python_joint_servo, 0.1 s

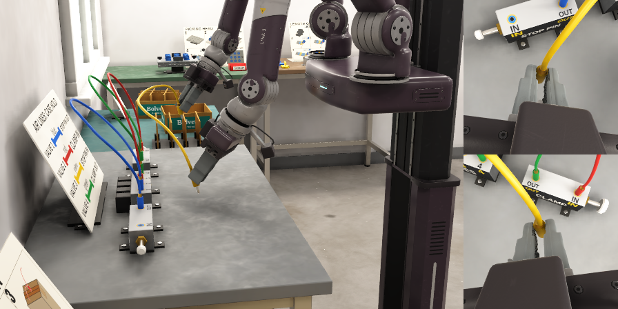R joints 18 8 60 95 -54 -25 9, 473 -243 194, 59 17 -79, 46 -88 16, 13. L joints 24 31 37 100 -62 -28 12, 480 275 151, 52 -22 -82, -46 -89 -5, 13. Torso joints 869. Base. Camera 581 1440 532, -14 -95 -28, -99 15 -1
right.servo_j([0.316, 0.134, 1.039, 1.663, -0.947, -0.434, 0.153])
right.gripper.move(0.013)
left.servo_j([0.423, 0.546, 0.647, 1.751, -1.086, -0.492, 0.211])
left.gripper.move(0.013)
torso.move(0.869)
base.move(0.000, 0.000, 0.000)

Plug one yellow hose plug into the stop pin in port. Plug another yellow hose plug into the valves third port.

right.servo_j([0.194, 0.170, 1.066, 1.604, -0.854, -0.511, 0.168])
right.gripper.move(0.000)
left.servo_j([0.437, 0.597, 0.648, 1.689, -1.055, -0.573, 0.223])
left.gripper.move(0.000)
